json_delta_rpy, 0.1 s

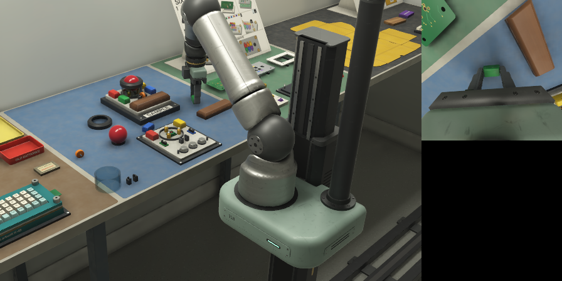R -205 -528 17, 0 0 -100, 49 87 0, 38. Base. Camera 1028 763 883, -62 -61 -50, -71 70 3

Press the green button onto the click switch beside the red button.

{"arm": {"grip": 0.00}}
